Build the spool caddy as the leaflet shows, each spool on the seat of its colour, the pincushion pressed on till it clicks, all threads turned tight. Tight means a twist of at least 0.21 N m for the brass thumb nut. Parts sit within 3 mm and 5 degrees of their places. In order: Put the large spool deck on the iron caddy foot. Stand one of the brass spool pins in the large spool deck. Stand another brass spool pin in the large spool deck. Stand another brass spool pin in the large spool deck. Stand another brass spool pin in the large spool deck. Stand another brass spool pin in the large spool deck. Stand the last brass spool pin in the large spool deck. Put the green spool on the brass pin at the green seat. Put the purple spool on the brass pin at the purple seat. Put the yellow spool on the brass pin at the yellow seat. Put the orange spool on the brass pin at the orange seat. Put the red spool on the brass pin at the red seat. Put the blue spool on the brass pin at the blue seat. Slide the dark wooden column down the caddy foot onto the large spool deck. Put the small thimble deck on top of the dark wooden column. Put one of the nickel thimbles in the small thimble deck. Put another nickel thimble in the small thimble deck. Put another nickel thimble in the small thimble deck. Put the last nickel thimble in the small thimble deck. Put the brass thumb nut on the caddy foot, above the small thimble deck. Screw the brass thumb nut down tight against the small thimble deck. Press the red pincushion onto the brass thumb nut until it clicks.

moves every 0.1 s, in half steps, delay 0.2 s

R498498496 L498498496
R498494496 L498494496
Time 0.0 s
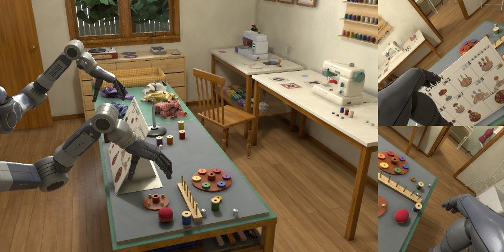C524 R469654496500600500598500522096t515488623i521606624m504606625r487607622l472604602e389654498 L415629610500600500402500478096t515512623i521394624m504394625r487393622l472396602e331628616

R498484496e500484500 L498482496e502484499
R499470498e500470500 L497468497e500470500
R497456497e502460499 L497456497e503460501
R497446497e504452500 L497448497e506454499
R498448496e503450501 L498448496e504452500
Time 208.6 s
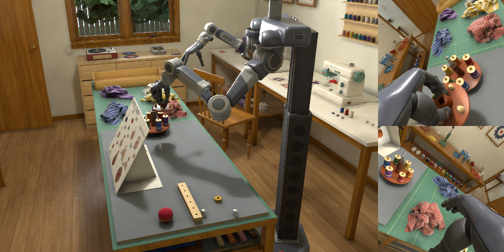C524 R503638785500600500402500479096t515488623i521606624m504606625r487607622l472604602e593625810 L464657682500600500566499425021t515473624i524438625m507437625r490457556l478458551e528638610

L460486606501518502500
L455496593501518502500
L455506565503514501500
L462514533503510501500
L476514509
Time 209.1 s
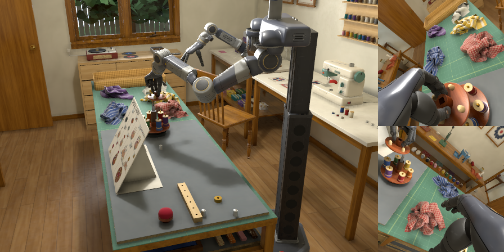C524 R503638785500600500402500479096t515488623i521606624m504606625r487607622l472604602e593625810 L453654709501600500552499415021t516473625i524438625m507437625r490457556l478458551e516625633

L489506496
L499500494501500502500
Le498496496
hold
hold
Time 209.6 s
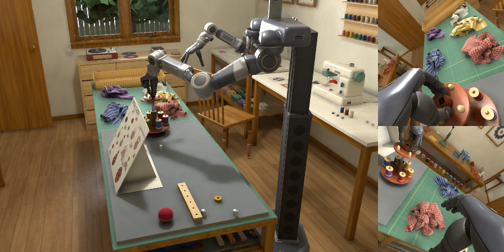C524 R503638785500600500402500479096t515488623i521606624m504606625r487607622l472604602e593625810 L450656711500600500550500413021t516473625i524438625m507437625r490457556l478458551e515624635

hold
hold
hold
L504498494
hold
hold
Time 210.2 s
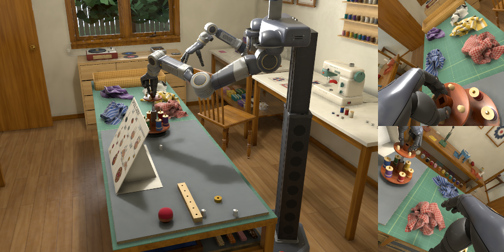C524 R503638785500600500402500479096t515488623i521606624m504606625r487607622l472604602e593625810 L449656711500600500550500413021t516473625i524438625m507437625r490457556l478458551e515624635

hold
L502506495499498498500
L499514494499496498500
L500520496
L503522497
L503526497
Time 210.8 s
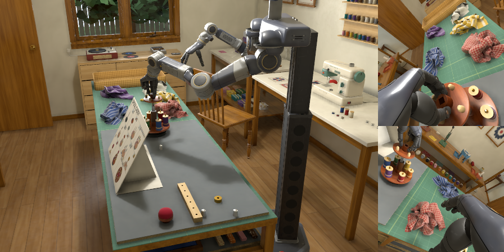C524 R503638785500600500402500479096t515488623i521606624m504606625r487607622l472604602e593625810 L449660710501600500552499414021t516473625i524438625m507437625r490457556l478458551e516625635

L503530497
L504528498
L502520499500498500500
L502514499502496499500
L503512497502494499500
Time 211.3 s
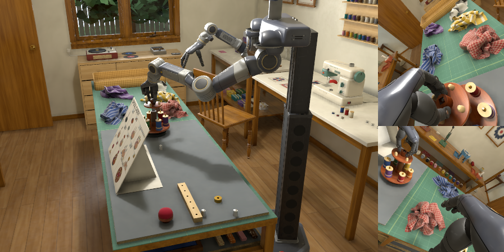C524 R503638785500600500402500479096t515488623i521606624m504606625r487607622l472604602e593625810 L449667710501600500552499415021t516473625i524438625m507437625r490457556l478458551e517628635

L502508495500486500500
L502502495498480501500
L503498497500486500500
L502500495500494500500
hold
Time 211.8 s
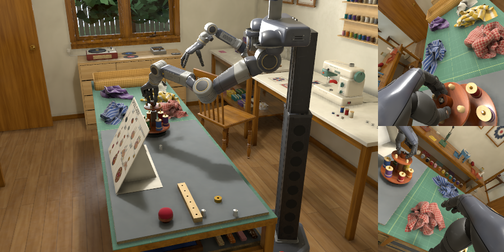C524 R503638785500600500402500479096t515488623i521606624m504606625r487607622l472604602e593625810 L449669710502600500561499421020t515473624i524438625m507437625r490457556l478458551e518630635

Lt504483495
hold
L502514495
L502526495
L502528495
L502518495
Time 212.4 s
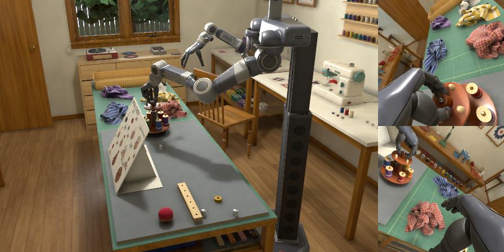C524 R503638785500600500402500479096t515488623i521606624m504606625r487607622l472604602e593625810 L449671710502600500562499421020t515473624i524438625m507437625r490457556l478458551e519631635

L502510495
L502506495
hold
hold
L502504495500506500500
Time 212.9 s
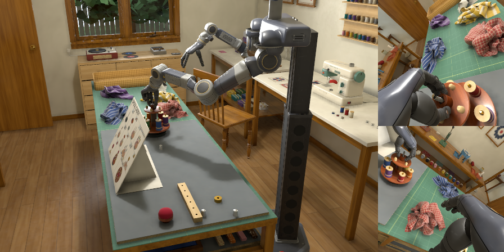C524 R503638785500600500402500479096t515488623i521606624m504606625r487607622l472604602e592625810 L449673710501600500562499421020t516473624i525438626m507437625r490457556l478458551e519632635

L502504495500512500500e495490502
hold
L502498495500504500500
hold
L503498497
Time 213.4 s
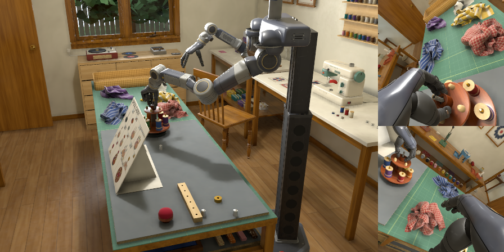C524 R503638785500600500402500479096t515488623i521606624m504606625r487607622l472604602e593625810 L449674710501600500557499418020t517472624i525437626m507437625r490457556l478458551e519631635

Lt502488496i498508497m499505498
L503498497500498500500t501496499i499503499m500502499
Lt500501500i500499500m500499500
L502498495t500502500i500498500m501498500
Lt500503500i500497500m500497500
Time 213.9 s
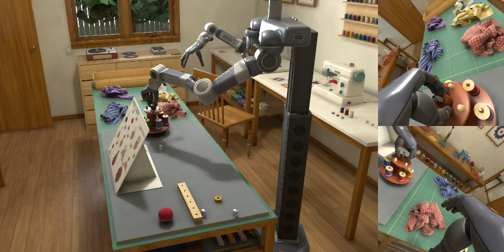C524 R503638785500600500402500479096t515488623i521606624m504606625r487607622l472604602e593625810 L449674710502600500557499418022t517473624i524436626m507436625r490457556l478458551e519631635

Lt500504500i500496500m500496500
L504494498t499507500i500489499m500491500r500502504l501502502
L504480498t499505500i499491499m500493500r500501503l500501502
L502468499500502500500i499495500r500502507l501502505
L502462499m499499500r500501504l500501503
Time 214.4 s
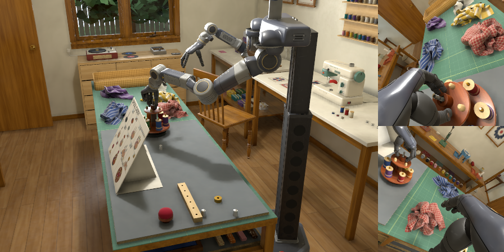C524 R503638785500600500402500479096t515488623i521606624m504606625r487607622l472604602e593625810 L449672710502600500558499418038t516480624i524426625m507427625r490458558l478460553e518630635

L504462498
L504462498r500500502l501501503
L503466497
L503480497r500500502
Lr500500502l500500502
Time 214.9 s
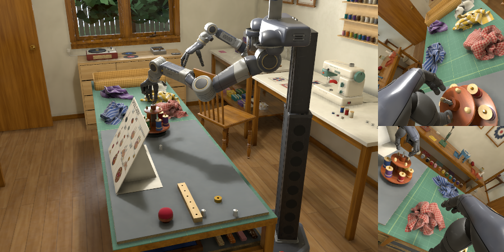C524 R503638785500600500402500479096t515488623i521606624m504606625r487607622l472604602e593625810 L449663710502600500557499418040t516481624i524425626m506426625r490459563l479461558e517627635

hold
Lr500501501
Lr500501501
L504498498
hold
L504498500
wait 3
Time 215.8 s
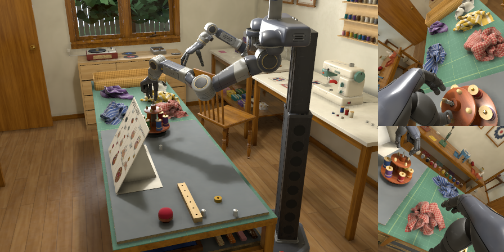C524 R503638785500600500402500479096t515488623i521606624m504606625r487607622l472604602e593625810 L449662710502600500557499418040t516481624i524425626m506426625r490460566l479461560e516626635

Lt500501500i500499500
Lt499507501i498491501m499509497
Lt499518501i495480501m499522480
Lt500526500i494474499m500529461
Lt500525498i494479497m501521455
Li496488497m501508470
Lm501502489
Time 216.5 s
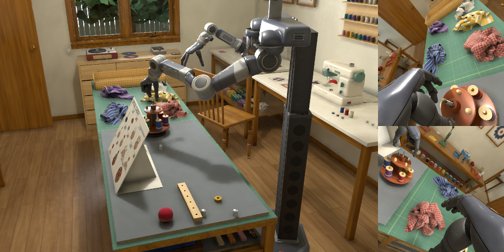C524 R503638785500600500402500479096t515488623i521606624m504606625r487607622l472604602e593625810 L449662710502600500557499418063t515506625i518399625m505455588r490460566l479461560e516626635

Lm500500496
hold
L506488484500492500500t500487502i499508502
L515472460500480500500t500484502i499511502
L527472428500468500500t500485501i499512501
L537484397500456500500t500490500i500511500e531532418
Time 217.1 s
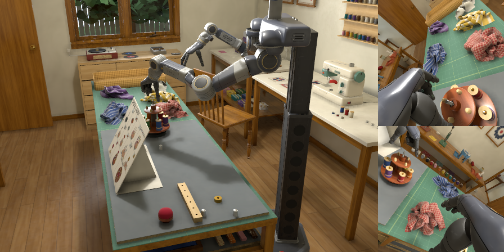C524 R503638785500600500402500479096t515488623i521606624m504606625r487607622l472604602e593625810 L450660708502600500561499420063t515506624i515399625m506456574r490460566l479461560e517627631

L542498380500450500500t500491499i500510499e545542411
L544510374500448500500t500488500i500511500e557548421
L547516375499448498500t500488500i500512500e563550436
L545520376499448498500t500489500i500513500e568548447
L543524377497448499500t500491500i500511500e571546454
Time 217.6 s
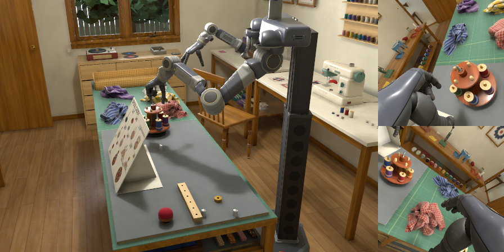C524 R503637785500600500402500479096t515488623i521606624m504606625r487607622l472604602e593625810 L460659679500600501589500454036t515487625i515417625m506456574r490460566l479461560e531640609

L545526376497448499500t501498499i501504499e574544464
L545528376499448498500t500501500i500503500e578544473
L544528374499448498500t500499500i500503500e578540484
L545530376497448499500t500492499i500510499m500500498r500500498l500499498e578538493
L543532377497448499500t500498500i500501500m500500501r499500500l500499500e575534501
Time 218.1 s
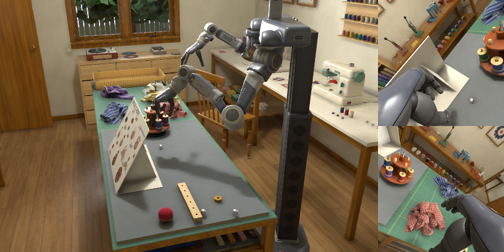C524 R503638785500600500402500479096t515488623i521606624m504606625r487607622l472604602e593625810 L471665645500600502600500502022t515480624i515428625m506457574r490460566l479461560e553653600

L543532377499448498500t501492499i501507499m500500499r500500499l500500499e570530508
L543532377499448498500t500502501i500496501m500500501r500500501l500500501e563526513
L544534379499448498500e557524518
L544534379499448498500e549518520
L543534377497448499500e539514517
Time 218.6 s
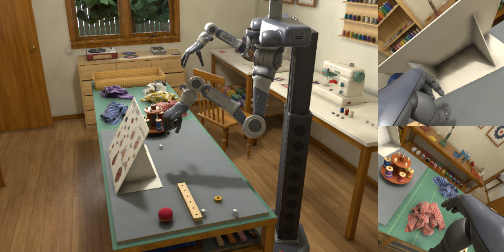C524 R503638785500600500402500479096t515488623i521606624m504606625r487607622l472604602e592625810 L482673612499600502587500549014t515474624i516433625m506457573r490460565l479461559e573661602

L543536377497448499500e528510514
L544536379499448498500e519506507
L544534379499448498500e511500499
L544536379499448498500e505496491
L542536380497448499500e499492483
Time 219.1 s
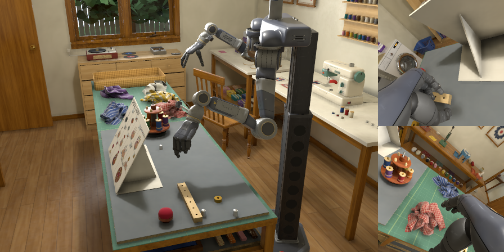C524 R503638785500600500402500479096t515488623i521606624m504606625r487607622l472604602e592625810 L494683579499600501553499585018t515476625i515430626m506457574r490460566l479461559e580664605

L542534380498448501500e494488477
L543534382498450501500e489482470
L543536382500450500500e482478464
L541536382500448500500e475472459
L536534396497454499500e470470459
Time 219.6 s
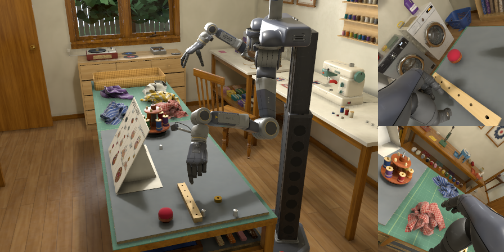C524 R503637785500600500402500479096t515488623i521606624m504606625r487607622l472604602e592625810 L505693545500600501506499600018t515476625i515430626m506457574r490460566l479461559e578660598

L530528416497462499500
L520518447498476501500
L508504479498490501500
hold
L501498502
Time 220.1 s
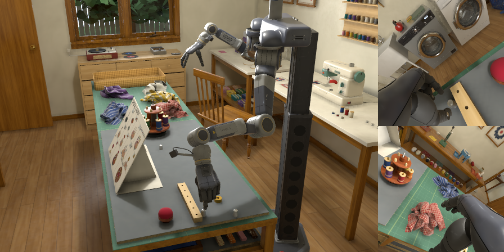C524 R503637784500600500402500479096t515488623i521606624m504606625r487607622l472604602e592625810 L513701523500600500472500596018t515476625i515430626m506457574r490460566l479461559e572654591

hold
hold
hold
hold
L501500502
hold
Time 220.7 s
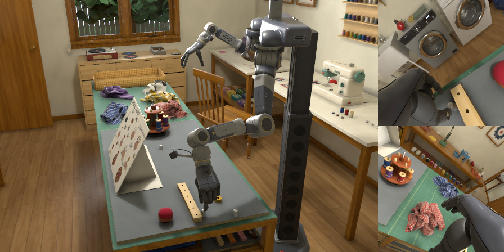C524 R503637784500600500402500479096t515488623i521606624m504606625r487607622l472604602e592625810 L513701523500600500472500596018t515476625i515430626m506457574r490460566l479461559e572654591

L501500502
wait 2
L502516505
L503532507
L502536505
L501532502
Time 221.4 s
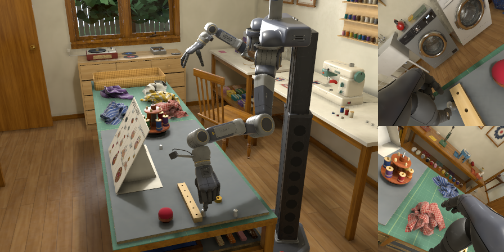C524 R503637785500600500402500479096t515488623i521606624m504606625r487607622l472604602e592625810 L512703524500600500472500596018t515476625i515430626m506457574r490460566l479461559e572655592

L501520502
L503506501
hold
hold
Lt500494500i500505500
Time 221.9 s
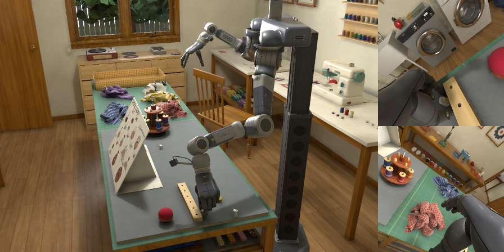C524 R503637785500600500402500479096t515488623i521606624m504606625r487607622l472604602e592625810 L512709524500600500472500596018t515476625i515430626m506457574r490460566l479461559e572655593

Lt500493500i500506500
Lt500493500i500506500
Lt500494500i500506500
Lt500494500i500506500
Lt499494500i500506500
Lt500498499i500503499
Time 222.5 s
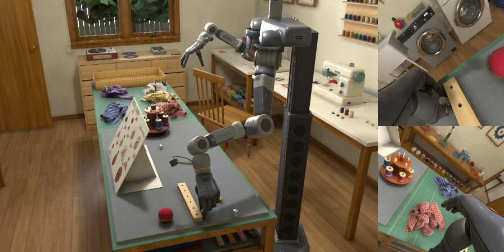C524 R503637785500600500402500479096t515488623i521606624m504606625r487607622l472604602e592625810 L512709524500600500472500596006t515468625i516437626m506457574r490460566l479461559e572655593

Lt500494498i501507498m500500499r500500499l500500499
L503496503t501492497i501509497m500500497r500500497l501500497
L514476516500508500500t501490497
L520456535500518500500m500500497r500500497
L518450569500528500500m500500497r500500497l500500498e551532540
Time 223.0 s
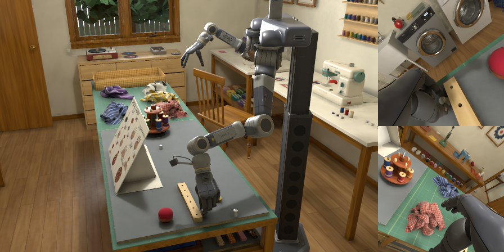C524 R503637784500600500402500479096t515488623i521606624m504606625r487607622l472604602e592625810 L513708525500600500473500596004t515467625i515439626m506456572r490460564l479461558e574657594

L511456601500538500500i502509498m500500497l500500498e552538560
L499462619502544499500t501492498m500500497r500500497l500500498e541538571
L488466622502544499500m500500497l500499498e529532573
L482470620500544500500e521524570
L480472619500544500500m500500497r500499498l500499498
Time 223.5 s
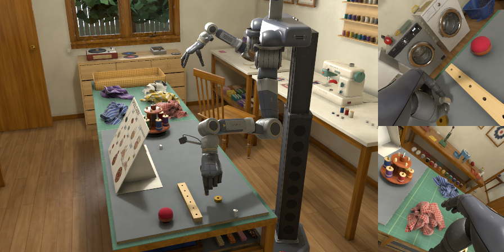C524 R503637785500600500402500479096t515488623i521606624m504606625r487607622l472604602e592625810 L515696549500600500505500600003t515466625i516439626m506456568r490460560l479461555e586666611

L477472618502544499500
L475474619502544499500
L473476618502544499500m500499499r499499499
L472476616502544499500
L472476616500544500500
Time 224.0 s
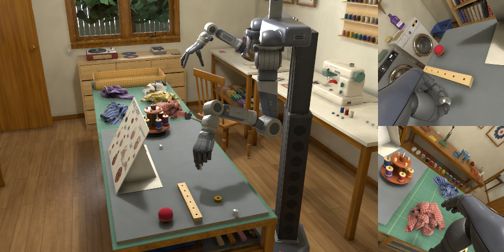C524 R503638785500600500402500479096t515488623i521606624m504606625r487607622l472604602e592625810 L509688582500600500545500589004t515467625i516440626m506456565r491459558l479459552e589670629

L469476615500544500500
L467478616502544499500e493498470
L466478614503542501500e482496442
L467480612503542501500e463490424
L466480612502544499500
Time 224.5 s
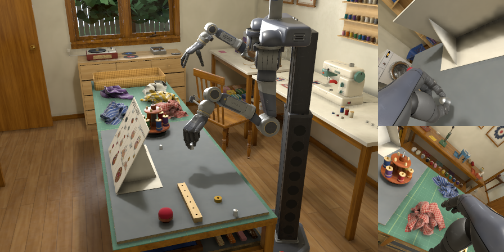C524 R503638785500600500402500479096t515488623i521606624m504606625r487607622l472604602e592625810 L499681618500600499580500560004t515467625i516440626m506455564r490459557l478459552e587670627

L462478614502544499500
L460478615503544501500
L460480615503542501500e405468466
L460480615501542502500t502491498i500509497r500499500e400462479
L457478614501544502500e402460496
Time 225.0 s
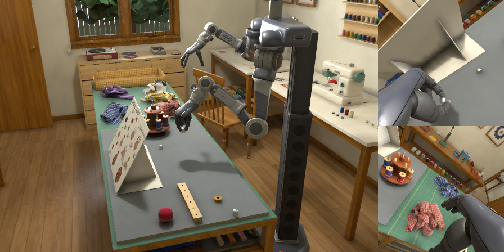C524 R503638785500600500402500479096t515488623i521606624m504606625r487607622l472604602e592625810 L489676646500600500597500526004t515467625i516440626m506455564r490459557l478459552e566664611

L457480612503544501500e404458511
L454480611503544501500e409456522
L452480612503542501500e414452533
L450480611503542501500e420450541
L447482610503544501500e428448548
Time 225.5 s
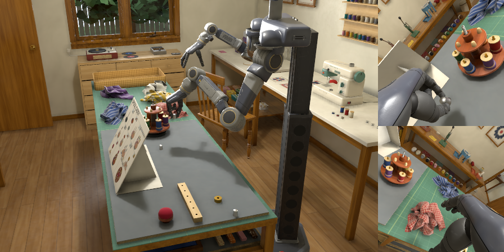C524 R503638785500600500402500479096t515488623i521606624m504606625r487607622l472604602e592625810 L478671678500600499599500485004t516467625i515440626m506455564r490458558l478459552e540651615

L444484609503544501500e434446557
L440484604504542500500e440442562
L436488595504540500500
L434492581503536503500
L443498553503528503500
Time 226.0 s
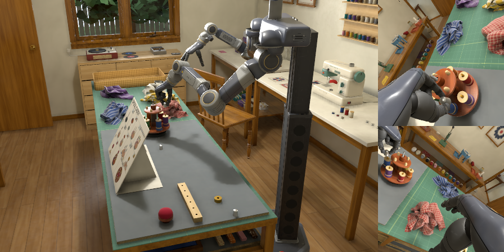C524 R503638785500600500402500479096t515488623i521606624m504606625r487607622l472604602e593625810 L463668709501600499584498446004t516467625i515440626m506455564r490458558l478459552e522636632

L455500523503518503500
L475500503503508503500
hold
L500498496503500501500
hold
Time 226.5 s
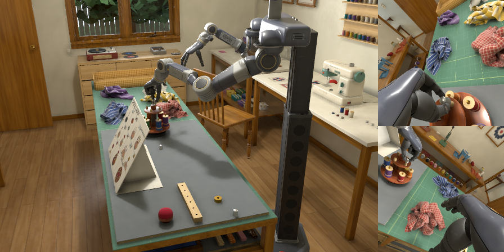C524 R503638785500600500402500479096t515488623i521606624m504606625r487607622l472604602e593625810 L451668719500600499572500431004t516467625i515440626m506455564r490458558l478459552e518630640

hold
hold
hold
Lt500491497
L502498495
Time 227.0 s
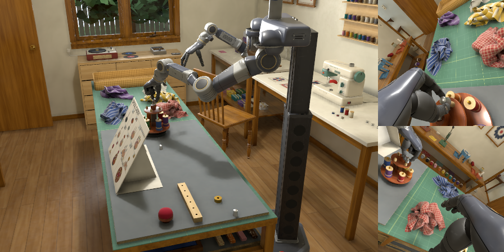C524 R503638785500600500402500479096t515488623i521606624m504606625r487607622l472604602e593625810 L451668719500600500572500431004t516467625i515440626m506455564r490458558l478459552e518630640

hold
hold
hold
L504506498
L504512498
L503514497
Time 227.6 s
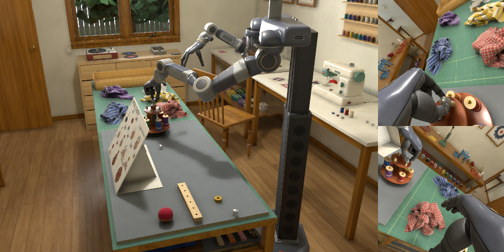C524 R503638785500600500402500479096t515488623i521606624m504606625r487607622l472604602e593625810 L451668719500600500572500431004t515467625i515440626m506455564r490458558l478459552e518630640

L503512497
L503512497
L504512498
L504514498
L503514497
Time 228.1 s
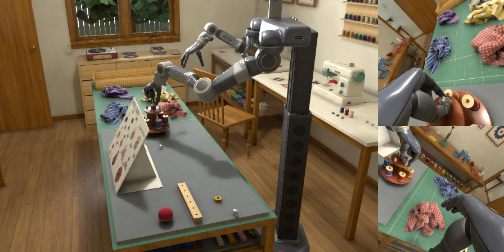C524 R503638785500600500402500479096t515488623i521606624m504606625r487607622l472604602e593625810 L451673719500600500572500431004t515467625i515440626m506455564r490458558l478459552e519632640

hold
hold
hold
hold
Ri501500500r500492501l500499501
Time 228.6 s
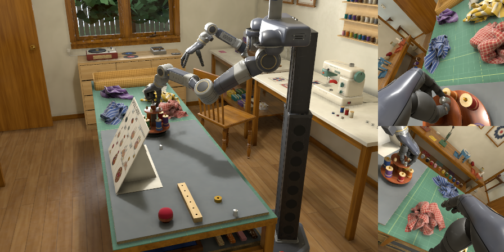C524 R503638785500600500402500479096t515488623i521606624m504606625r487607622l472604602e593625810 L451675718500600500572500431004t515467625i515440626m506455564r490458558l478459552e520633640

Ri502500500m501500500r500462496l502480507
Rm502500500r502437471l505448499
Ri502500500m502500500r502445450l507437472
Rr502471450l505457452
Rr501494471
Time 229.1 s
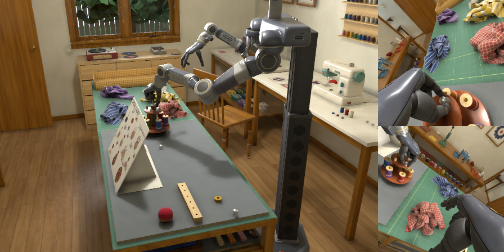C524 R503638785500600500402500479096t515488623i523605624m506606625r489546596l476554602e593625810 L451675718500600500572500431004t515467625i515440626m506455564r490458558l478459552e520633640

Rl500500480
Rr501501497
Rt500508501i500489501m500492500l501500498 Lt500496499i501504499
Rt500512501i500485501m500488500 L502500499500498500500t499500500i500501500
Rt500512501i500486500m500488500 Lt500502500i500499500
